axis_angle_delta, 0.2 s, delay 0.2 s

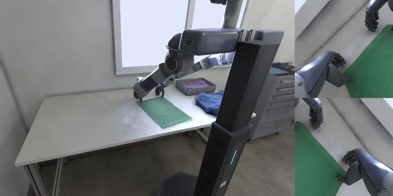R 660 -103 823, -3 0 -100, 96 27 -3, 44, tips 15 17 124, 21 76 125, 4 76 125, -12 76 122, -27 78 109. L 661 101 826, -2 1 -100, -96 27 2, 44, tips 15 -17 124, 21 -76 125, 4 -76 125, -13 -76 122, -27 -79 109. Base. Camera -464 682 1491, 77 -45 -46, -48 -87 4

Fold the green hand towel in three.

right position: 0.0 0.1 -0.3; rotation: -0.45 -0.86 0.26 0.4; gripper: 4.4; thumb: 0.0 0.0 0.0; index: 0.0 0.0 0.0; middle: 0.0 0.0 0.0; ring: 0.0 0.0 0.0; little: 0.0 0.0 0.0
left position: 0.0 0.0 -0.3; rotation: -0.04 0.02 1.00 0.5; gripper: 4.4; thumb: 0.0 0.0 0.0; index: 0.0 0.0 0.0; middle: 0.0 0.0 0.0; ring: 0.0 0.0 0.0; little: 0.0 0.0 0.0
base: 0.0 0.0 0.0
